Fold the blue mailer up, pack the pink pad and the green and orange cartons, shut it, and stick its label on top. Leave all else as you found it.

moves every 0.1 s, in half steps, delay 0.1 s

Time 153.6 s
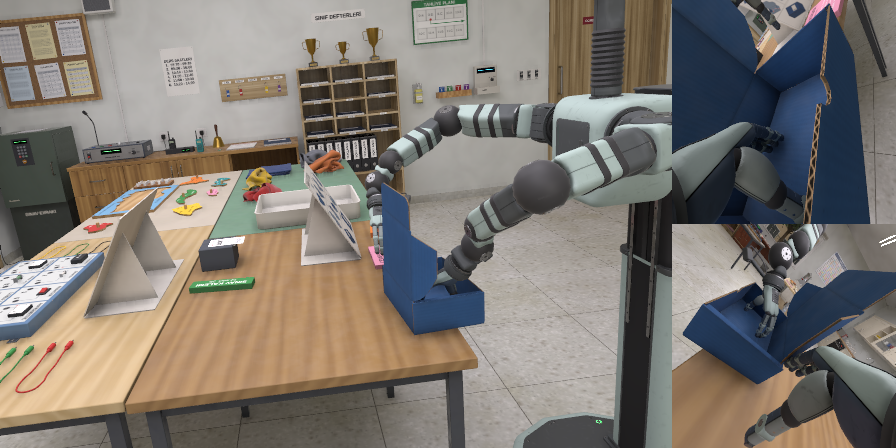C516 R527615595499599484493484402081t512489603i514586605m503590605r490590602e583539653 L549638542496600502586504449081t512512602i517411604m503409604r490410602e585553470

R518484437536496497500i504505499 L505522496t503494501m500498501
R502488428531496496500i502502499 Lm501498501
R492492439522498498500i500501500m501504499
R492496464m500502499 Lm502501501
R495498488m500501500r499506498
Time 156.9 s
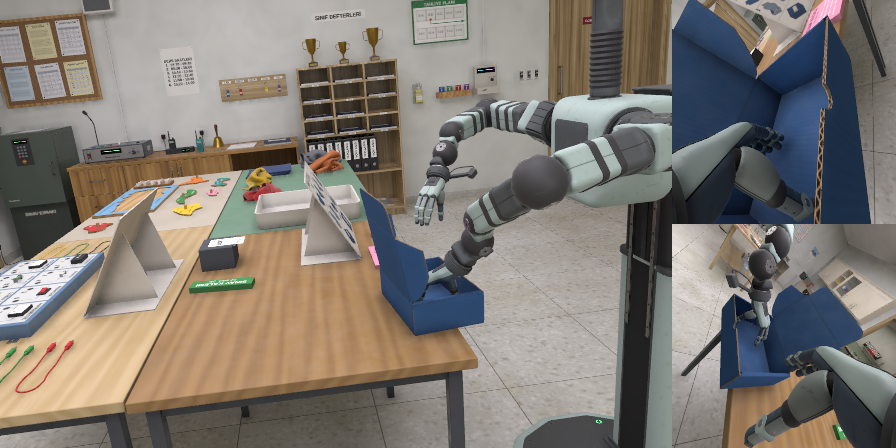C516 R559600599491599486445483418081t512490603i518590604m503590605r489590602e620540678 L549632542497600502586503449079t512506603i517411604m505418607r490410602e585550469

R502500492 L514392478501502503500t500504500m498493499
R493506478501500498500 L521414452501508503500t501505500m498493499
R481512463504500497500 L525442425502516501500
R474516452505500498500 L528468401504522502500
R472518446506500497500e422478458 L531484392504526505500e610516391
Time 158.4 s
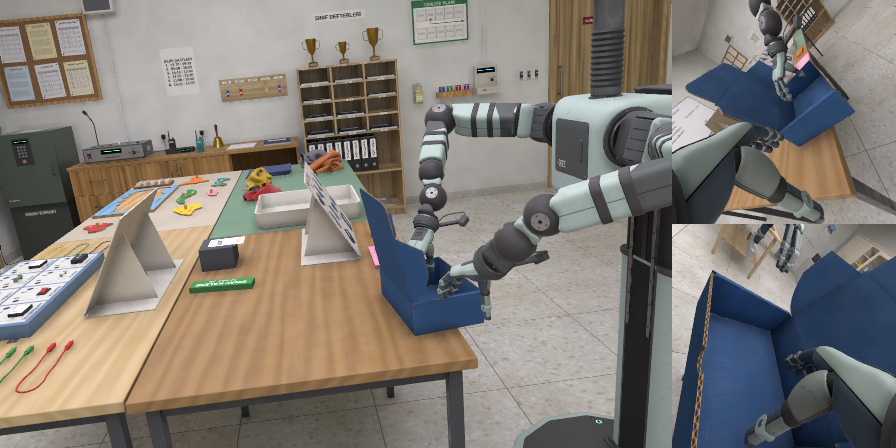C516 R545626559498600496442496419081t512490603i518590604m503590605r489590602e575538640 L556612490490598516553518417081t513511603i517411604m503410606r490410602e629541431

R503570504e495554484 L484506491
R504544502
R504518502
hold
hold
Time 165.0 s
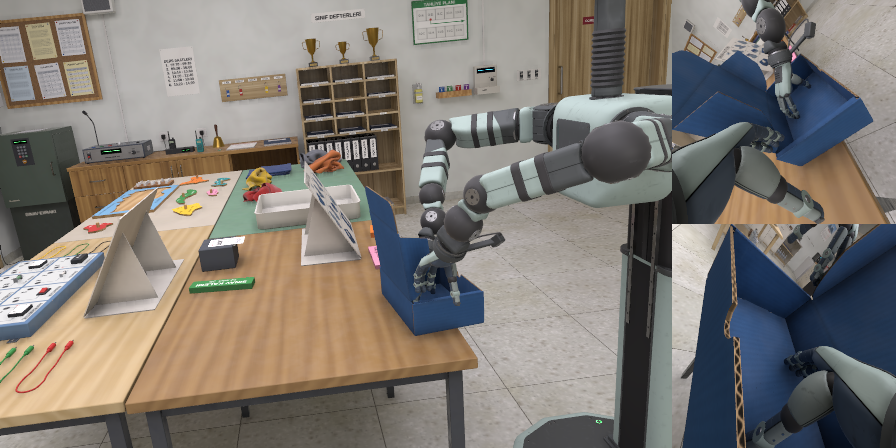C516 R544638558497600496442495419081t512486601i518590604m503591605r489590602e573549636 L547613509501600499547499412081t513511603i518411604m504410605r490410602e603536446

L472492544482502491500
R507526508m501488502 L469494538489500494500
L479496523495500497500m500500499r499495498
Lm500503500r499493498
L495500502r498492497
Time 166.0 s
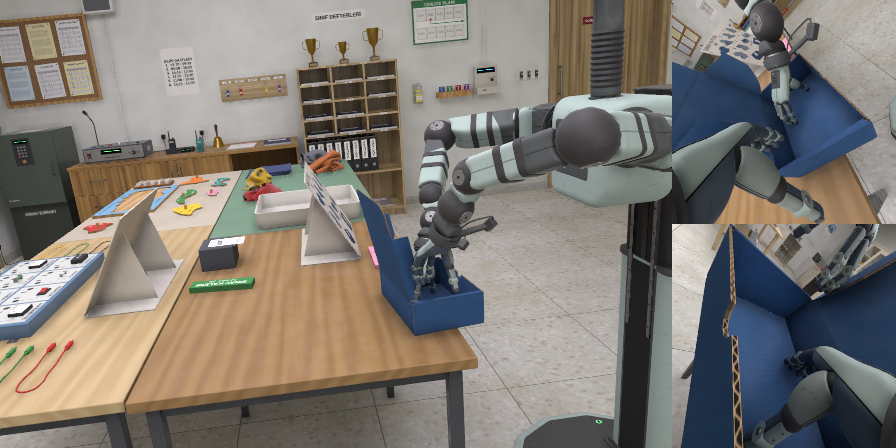C516 R544638558497600496442495419081t513486601i518590604m504591605r489590602e573549636 L550610516505599491550490414081t513511603i518411604m504410605r489407601e599531451

L563486472518472514500r501503501
L547488471518472514500r501504502
Rm500486502 L537486470518472514500
L533488468517472516500
L533488468517470516500r500501500
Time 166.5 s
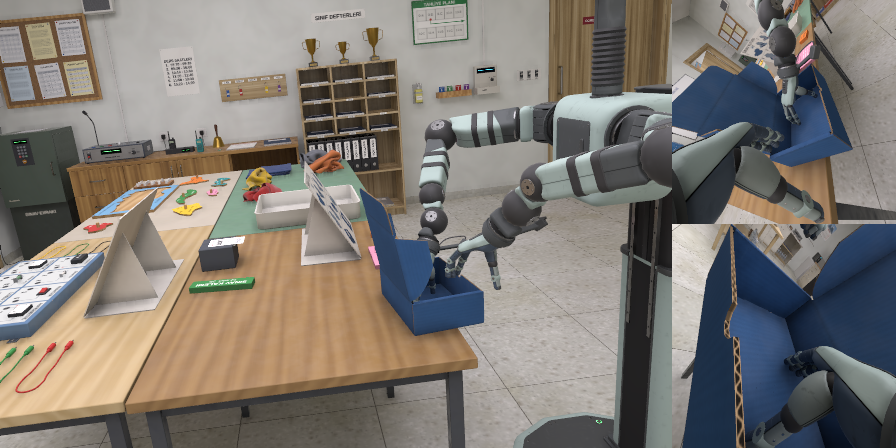C516 R544638558497600496442495419081t513486601i518590604m503591605r489590602e573549636 L566607509492600506569510429081t513511603i518411604m504410605r489409602e622538434

Rt500511503 L531488471515472515500
L518492483511484508500
hold
Rt501512503 L496500503500500500500
Rm501486502 L498500504
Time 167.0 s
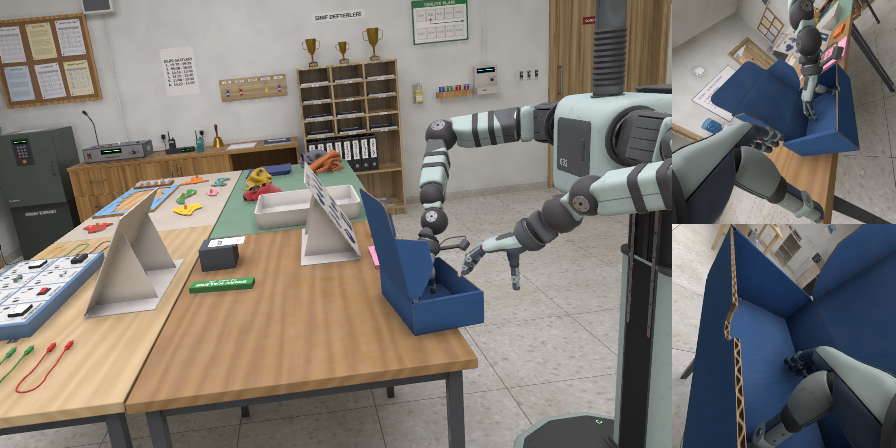C516 R544638558497600496442495419081t512485601i518590604m503590605r489590602e573549636 L572605503480597514579524444081t513511603i518411604m504410605r489410602e641544428

hold
R509528509m501486503
hold
R509526509
hold
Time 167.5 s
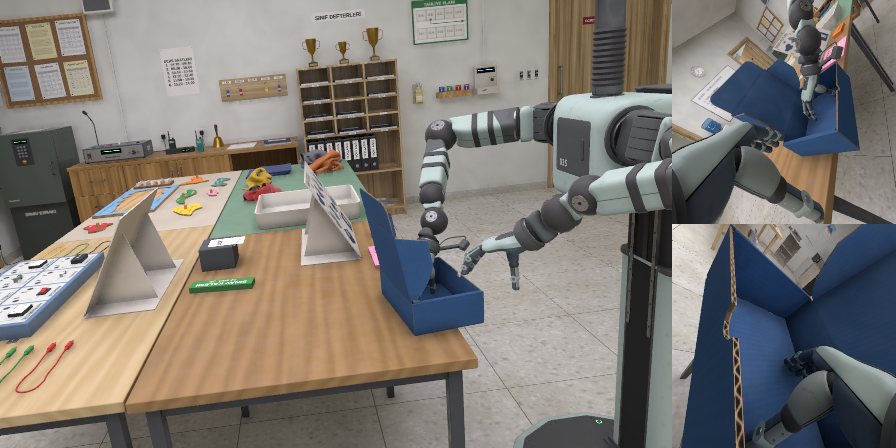C516 R544638558497600495442494419081t512486601i518590604m503590605r489590602e573549636 L572605504480597514579524444081t513511603i518411604m504410605r489410602e641544428

Rt500512503
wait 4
Rm501487501
R510518510
R511502513
R506492506
R495490493
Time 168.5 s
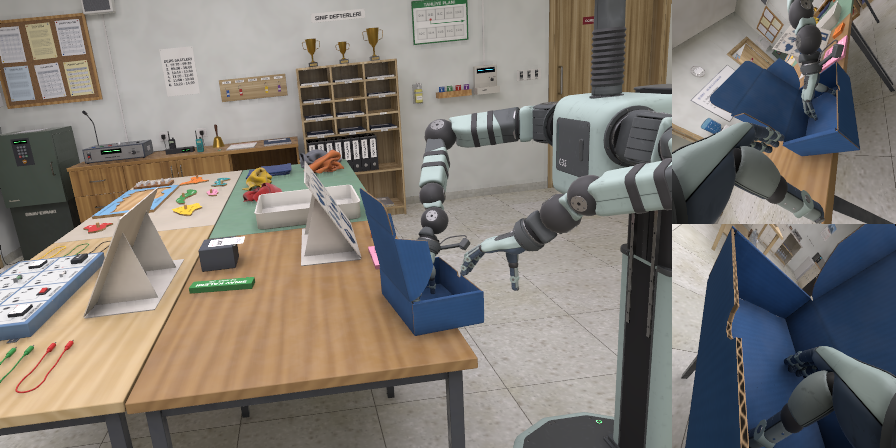C516 R545638559498600496442495419081t512490603i518590604m504586606r489590602e574548636 L572605503480597514579524444081t513511603i518411604m504410605r489410602e641544428

R484492480t501502500m500498500
R474496477t500495499m499509499
R464498483t500493499m499512499 L502500501
R454500489
R446500494m500505499e493510476
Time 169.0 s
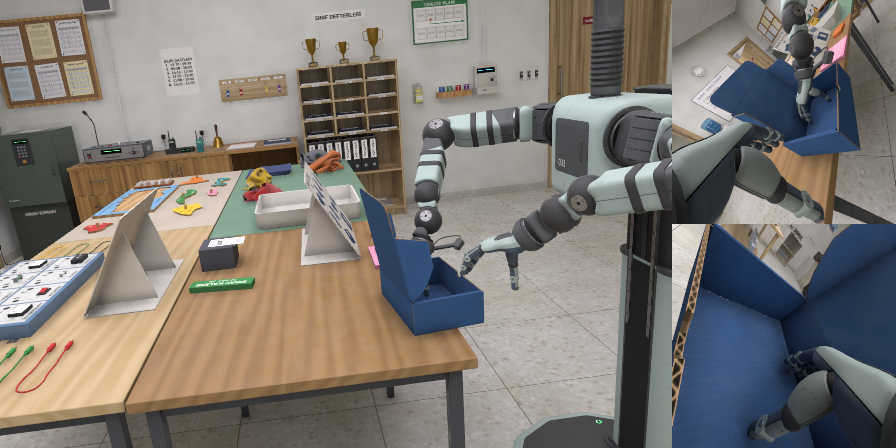C516 R539637555498600496442496419081t513493604i518590604m504584606r490590602e572548631 L572605503480597514579524444081t513511603i518411604m504410605r489410602e641544428

R447500497t500499500e493512476
R449500498e494510477
R447498497e495510475
R448500495
R447500497
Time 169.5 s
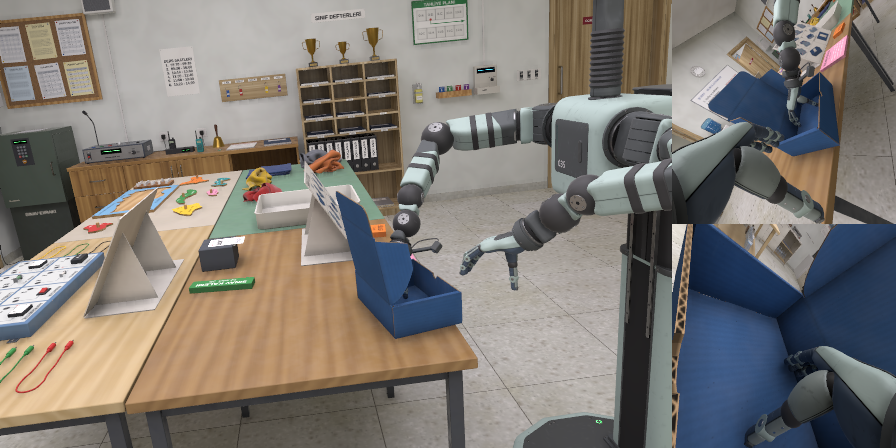C516 R525637553498600496442496419081t512490603i518590604m504589605r490590602e570550625 L571605504480597514579524444081t513511603i518411604m504410605r489410602e641544428

R469484506
R510456524499500502500
R543434539496502503500
R553426544496502503500
R554426543496500503500
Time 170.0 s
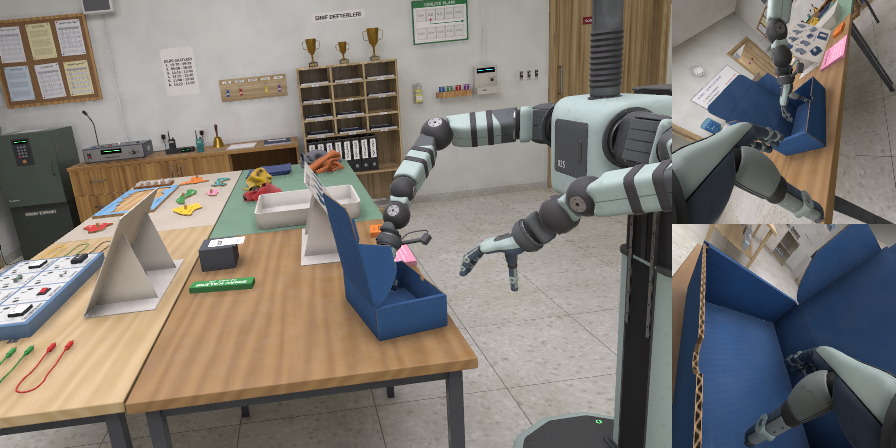C516 R522629556497600496442495419081t512490603i518590604m504589605r490590602e571545629 L571605503480597514579524444081t513511603i518411604m504410605r489410602e641544428

R551430541
R545432547496502503500e538464568
R538434557495506504500e548472576
R527442573493512505500e556482578
R512450588492518507500e566490581
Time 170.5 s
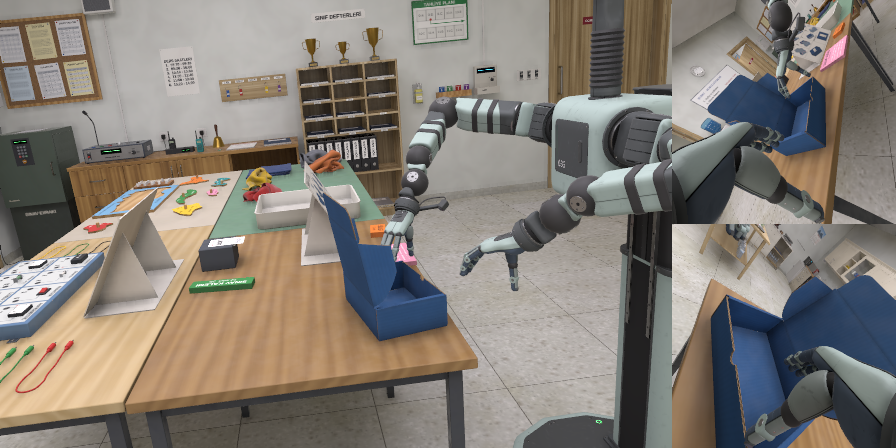C516 R534611568494600492440490421081t512490603i518590604m504589605r490590602e580533648 L571605503480597514579524444081t513511603i518411604m504410605r489410602e641544428

R503458597491522509500e573504580
R497460598491522509500e577512573 L502498501
R496456593491524509500 L495490497499498502500
R497450587490526510500 L480476491501494503500
R495442565491524513500 L464458483503488506500
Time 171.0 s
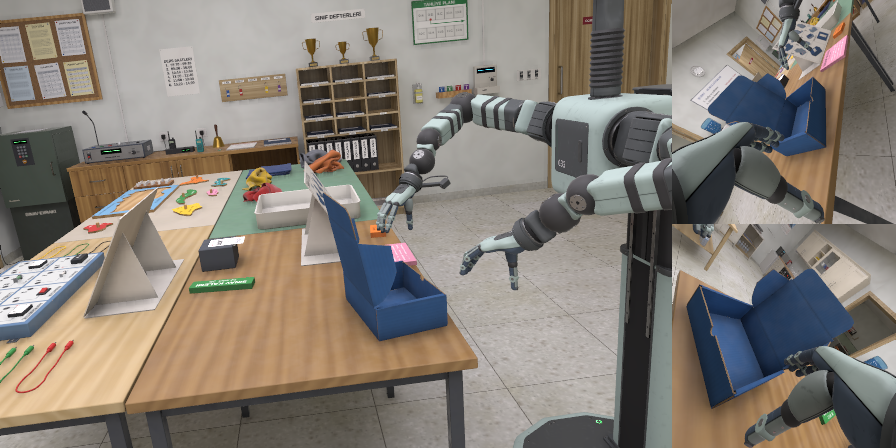C516 R534599592484598486427479435081t512490603i518590604m504589605r490590602e600534668 L571604504480597514579524444081t513511603i518411604m504410605r489410602e641544428

R493440535492520511500 L449440477504482509500
R494440508494516511500 L438430471503478511500
R493444496495514509500 L434426471505478512500
R495444493495512509500 L434426471505478512500
R496446491495512509500 L437426473503478511500
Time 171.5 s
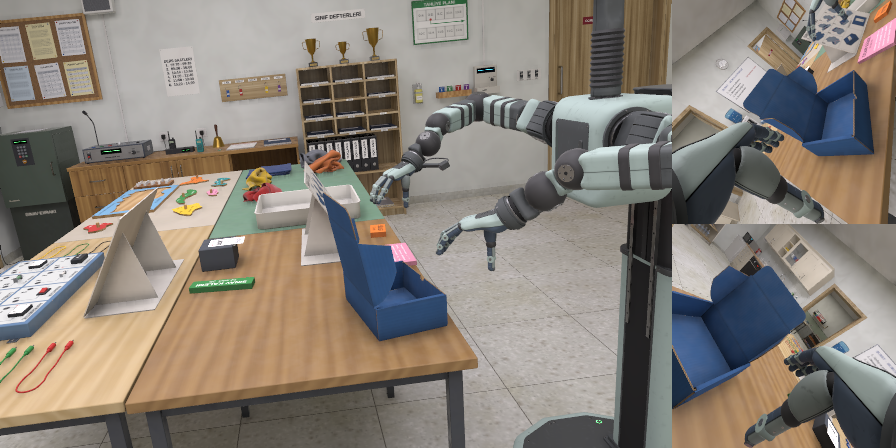C516 R532584601472594483420467450081t512490603i518590604m504589605r490590602e611534674 L557589498471595513585532458081t513511603i518411604m504410605r489410602e638539429

R495444493494512511500 L437426473503478511500
R495446493494512511500 L437426473505478512500
R497456494496510507500 L451442478504484509500
L476470489502492505500
hold
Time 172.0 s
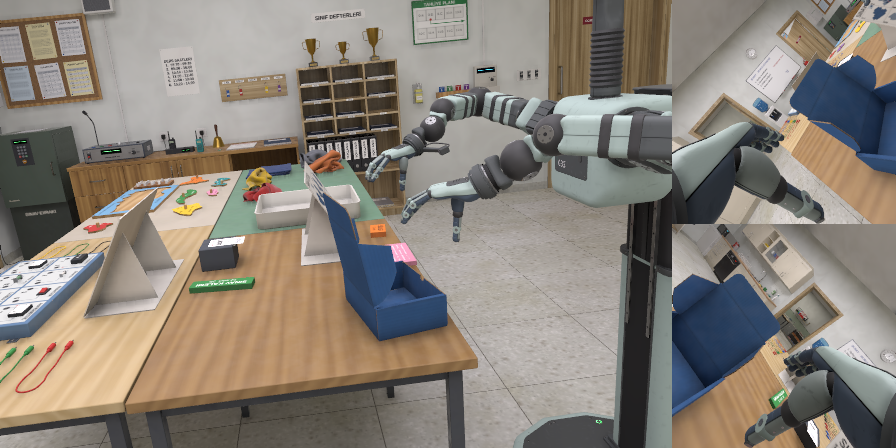C516 R530570599463591482418459460081t512490603i518590604m504589605r490590602e611530673 L541570491460591511588541476081t513511603i518411604m504410605r489410602e632532431

hold
hold
hold
hold
R504498502 L504498500
L505498498
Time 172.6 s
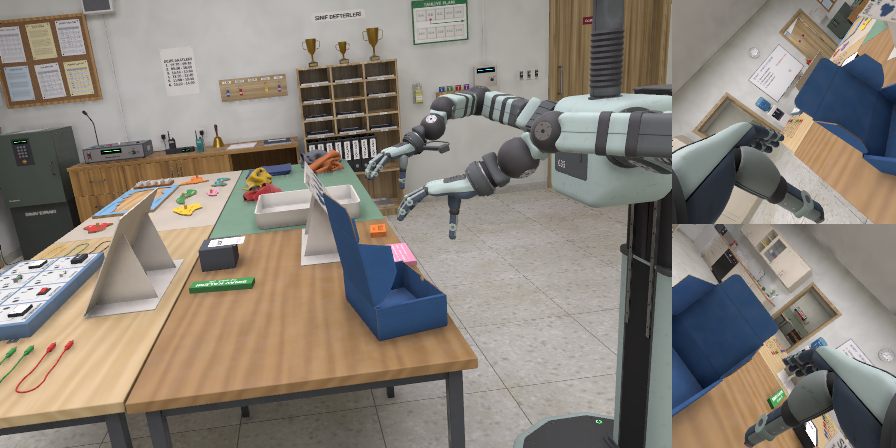C516 R530570599462591482418458461081t512490603i518590604m504589605r490590602e611530673 L540569491459591511588542477081t513511603i518411604m504410605r489410602e632532431

hold
R502500501
hold
R502498501 L502498501
R503490499e497496501 L502490501e496496500
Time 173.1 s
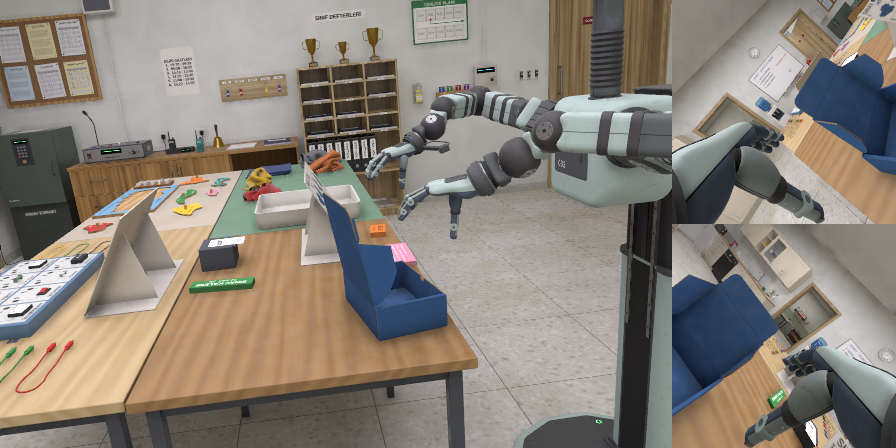C516 R530570599462591482418458461081t512490603i518590604m504589605r490590602e611530673 L540569490459591511588542477081t513511603i518411604m504410605r489410602e632532431

R503476499e497482501 L502476501e496480500
R502460501e498462499 L503462499e497462501
R502448501e499452497 L504448500e496454503
R503446499e499454497 L504444500e496454503
R503456499e498460499 L502456501e495460502
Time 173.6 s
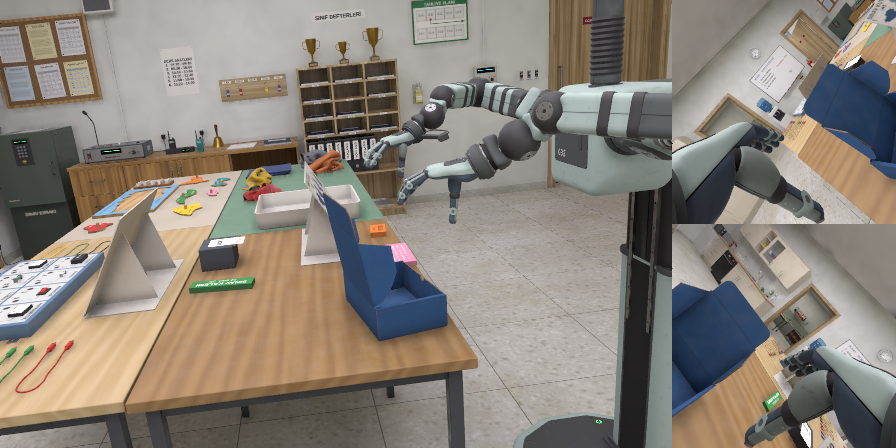C516 R530561599462591482418458461081t512490603i518590604m504589605r490590602e611523674 L540560490459591511588542477081t513511603i518411604m504410605r489410602e632526431

R503458499e498460499 L500460500e495460502
R502462501e498460499 L502462501e497460501
R502462501e498462499 L504462502e497462501
R504462500e498462499 L504462500e497462501
R504464500e498462499 L503464499e497462501
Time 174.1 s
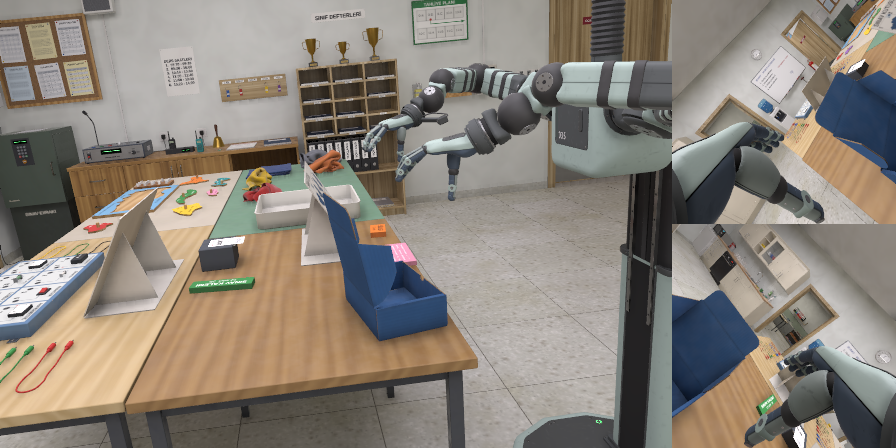C516 R530550599462591482418458461081t512490603i518590604m504589605r490590602e611513673 L540550491459591511588542477081t513511603i518411604m504410605r489410602e632515431

R503474499e497468501 L503474499e497468501
Re497484501
hold
R502500501
hold
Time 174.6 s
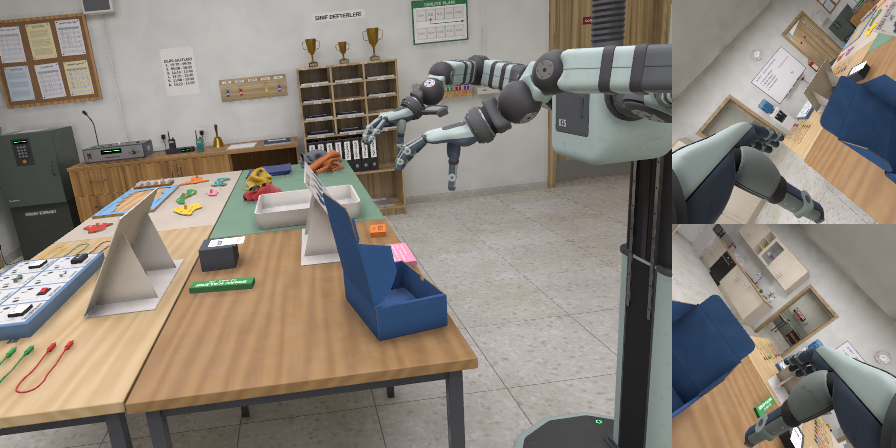C516 R530547599463591482418458461081t512490603i518590604m504589605r490590602e611507674 L540546490459591511588542477081t513511603i518411604m504410605r489410602e632509431

hold
hold
B504500495
B511499489
B518498481
B524497474
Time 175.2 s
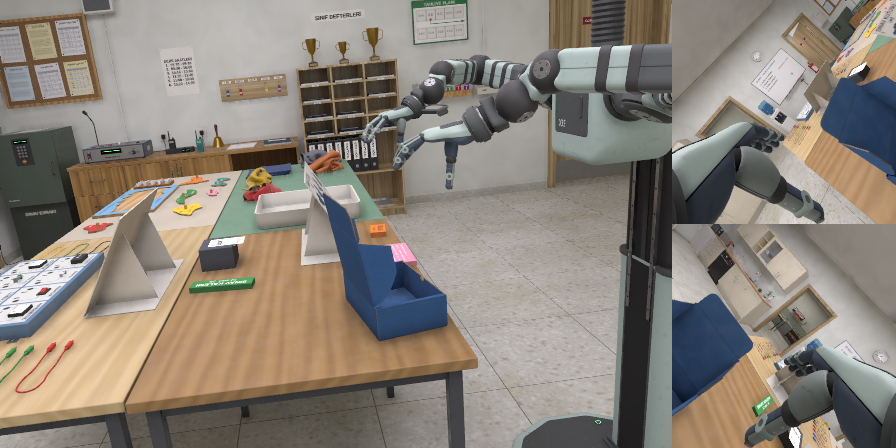C516 R530546601462591483418458462081t512490603i518590604m504589605r490590602e611507674 L538545492459590511587543476081t513511603i518411604m504410605r489410602e628509431

B531497467
B537496461
B542495456
B546495450
B550494446
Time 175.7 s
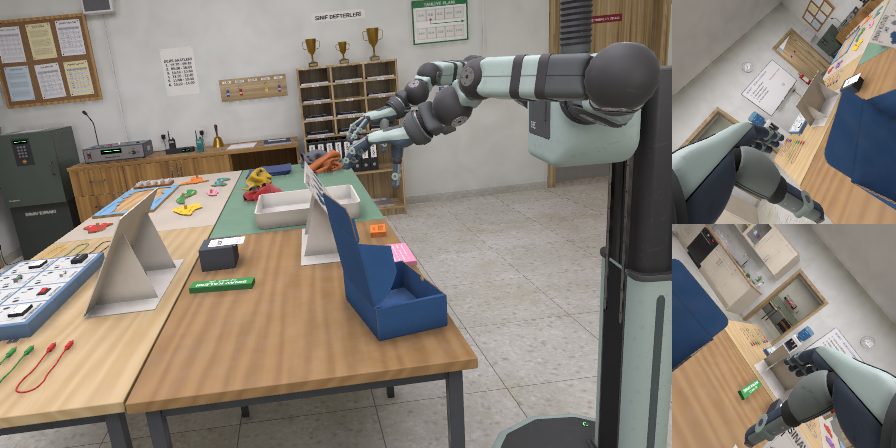C516 R519546618460591487413458472081t512490603i518590604m504589605r490590602e609507681 L513546509461591516584542465081t513511603i518411604m504410605r489410602e596509438

B553493443
B557492440
B558492437
B559492436
B559492436
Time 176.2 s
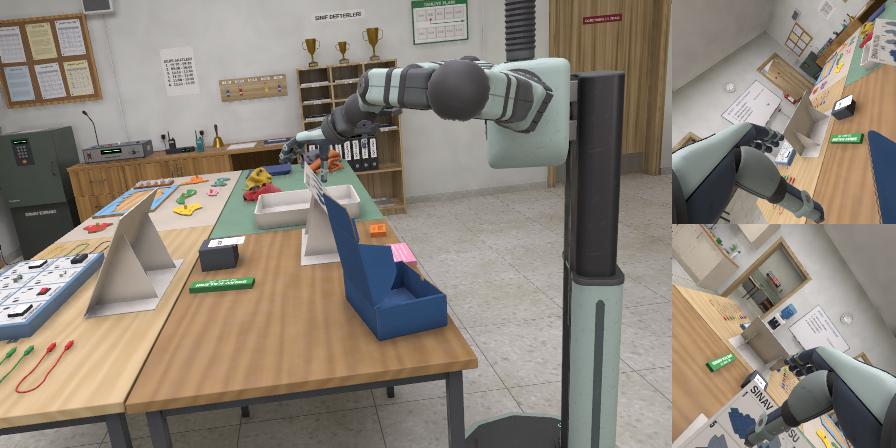C516 R506546650459591496409458491081t512490603i518590604m504589605r490590602e608507692 L478546544465591524574542448081t513511603i518411604m504410605r489410602e544509457

B559493437
B557493439
B555493441
B552493444
B548494448
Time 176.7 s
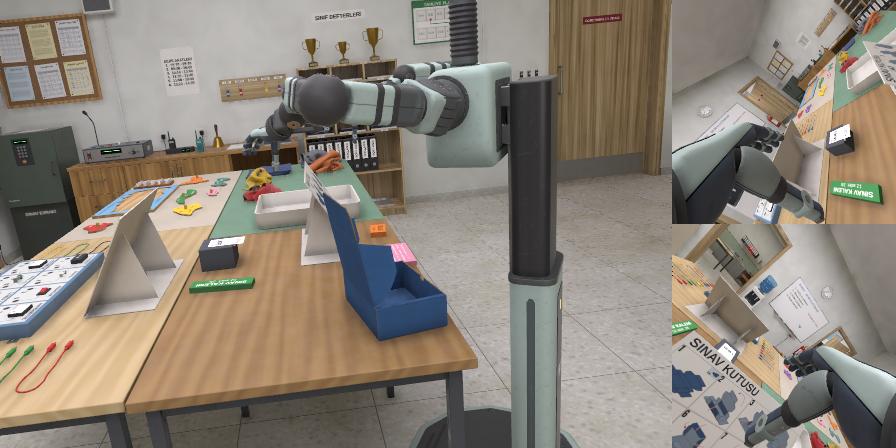C516 R501546686459591506410458512081t512490603i518590604m504589605r490590602e610507704 L450546590472591531560542432081t513511603i518411604m504410605r489410602e494509490

B544495453
B539495459
B533496465
B527497470
B521498477
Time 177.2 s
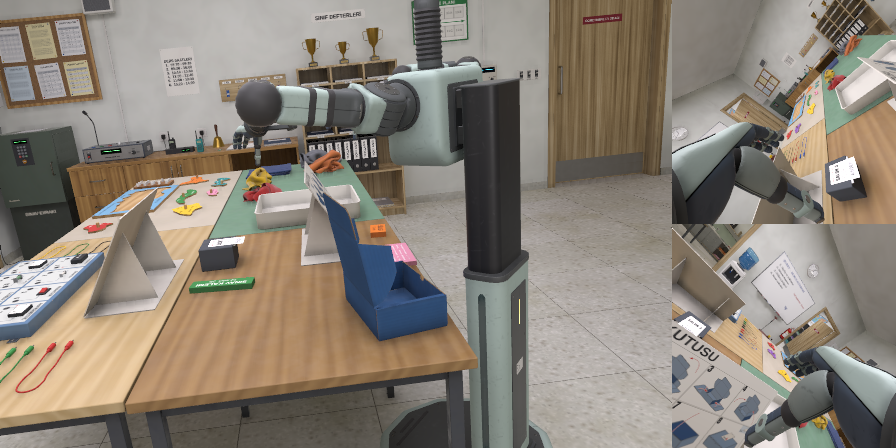C516 R503546713460591512413458527081t512490603i518590604m504589605r490590602e613507713 L436546627477591536549542423081t513511603i518411604m504410605r489410602e463509520

B514499485
B507500493
hold
hold
hold
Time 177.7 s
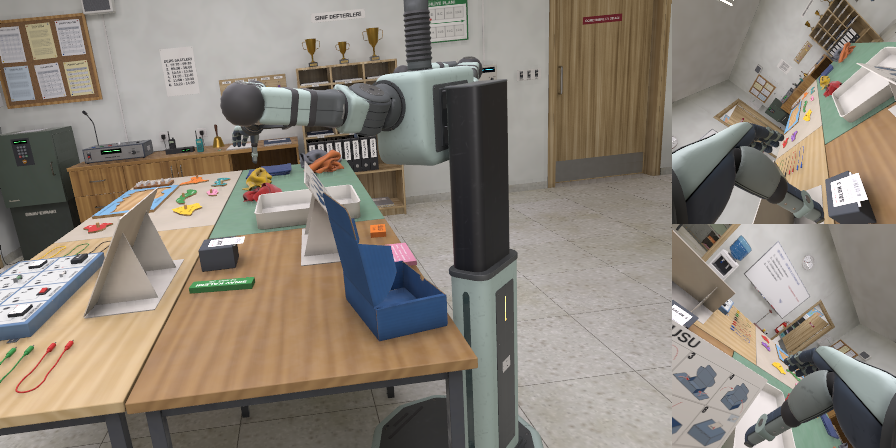C516 R504546721461591514415458531081t512490603i518590604m504589605r490590602e614507715 L433546638479591537545542421081t513511603i518411604m504410605r489410602e455509530

hold
hold
hold
hold
hold
